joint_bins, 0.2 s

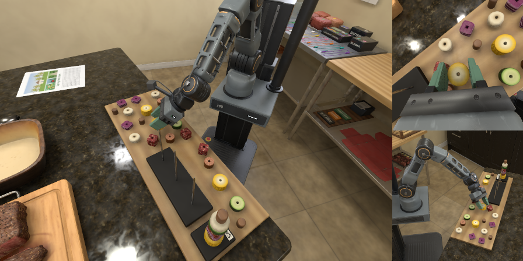R joints 8 21 114 -73 35 -70, 535 -169 79, 38 -61 -70, -85 -52 -1, 43. Torso joints 495. Base. Camera 908 151 552, -62 -27 -74, -45 89 5

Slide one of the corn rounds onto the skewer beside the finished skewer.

114 121 120 148 135 104 109 128 128 128 128
